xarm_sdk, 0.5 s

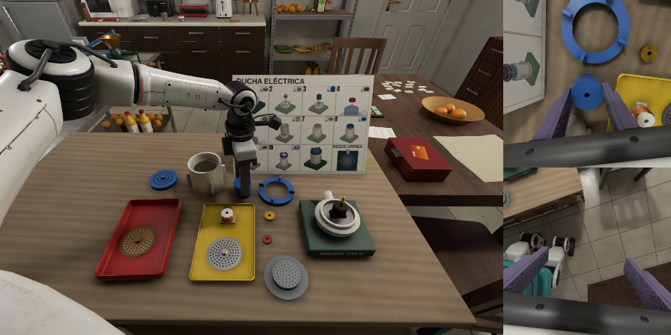R 301 -322 403, 0 0 -100, 0 -100 0, 128. L 554 276 37, 0 0 -100, -74 -67 0, 50. Base. Head 27 41. Camera 145 38 509, 67 34 -65, 45 -89 0
right.set_servo_cartesian([300.8, -321.7, 403.5, -180.0, 0.0, 0.0])
right.set_gripper_position(850)
left.set_servo_cartesian([554.2, 275.7, 36.9, -179.9, -0.1, -47.9])
left.set_gripper_position(330)
base.move(0.0, 0.0, 0.0)
head.move(26.9, 40.9)

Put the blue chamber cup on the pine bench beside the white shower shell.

right.set_servo_cartesian([300.9, -321.7, 403.4, -180.0, 0.0, 0.0])
left.set_servo_cartesian([554.3, 275.7, 35.9, -179.9, -0.1, -47.8])
left.set_gripper_position(416)
base.move(-0.1, 0.0, 0.0)
